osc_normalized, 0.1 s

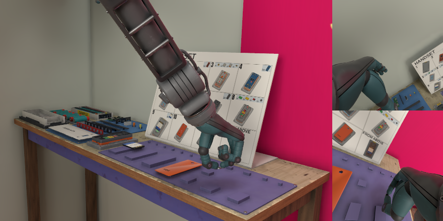R 231 -569 36, 1 -1 -100, 94 -35 1, 0, tips 18 36 106, 18 56 108, 7 44 67, -10 41 60. L 340 -21 445, 0 0 -100, -100 0 0, 96, tips 15 12 123, 21 -106 124, 4 -106 125, -13 -107 122. Base. Camera -343 -997 296, 68 71 -18, 73 -69 2

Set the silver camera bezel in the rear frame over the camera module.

[0.009, 0.112, 0.005, 0.001, 0.004, 0.110, 1.00, 0.000, 0.000, 0.000, 0.000, 0.000, 0.000, 0.000, 0.000, 0.000, 0.000, 0.000, 0.000, 0.000, 0.000, 0.000, 0.000, 0.000, 0.000, -1.00, 0.000, 0.000, 0.000, 0.000, 0.000, 0.000, 0.000, 0.000, 0.000, 0.000, 0.000, 0.000, 0.000, 0.000, 0.000]
